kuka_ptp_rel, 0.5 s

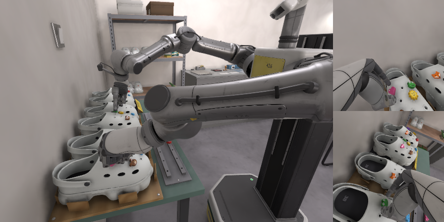R joints 108 19 -114 55 114 -71 139, 810 -20 132, 13 44 -89, 11 -90 -42, 15, tips 15 28 134, 17 71 136, 7 48 70, -11 45 62. L joints 79 84 -86 96 -123 26 -101, 720 361 134, 36 -32 -88, -92 -26 -28, 15, tips 15 -28 135, 17 -73 136, 7 -47 73, -11 -44 65. Torso joints 613. Camera 586 732 430, -3 -92 -39, -100 3 -1

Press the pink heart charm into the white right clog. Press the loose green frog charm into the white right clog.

R: PTP_REL {A1 1.12, A2 0.80, A3 -2.65, A4 3.22, A5 -2.42, A6 -1.38, A7 2.69}
R: GRIP(15.0)
R: SET_middle({middle_x -1.0, middle_y 1.0, middle_z 3.7})
R: SET_ring({ring_x 0.1, ring_y -1.6, ring_z 5.8})
L: PTP_REL {A1 -3.85, A2 0.14, A3 5.88, A4 0.65, A5 -11.64, A6 0.50, A7 9.99}
L: GRIP(13.7)
L: SET_thumb({thumb_x 0.6, thumb_y -1.0, thumb_z 0.0})
L: SET_index({index_x -0.9, index_y 1.3, index_z -1.0})
L: SET_middle({middle_x -0.7, middle_y 0.1, middle_z 4.9})
L: SET_ring({ring_x 0.1, ring_y 0.3, ring_z 3.8})
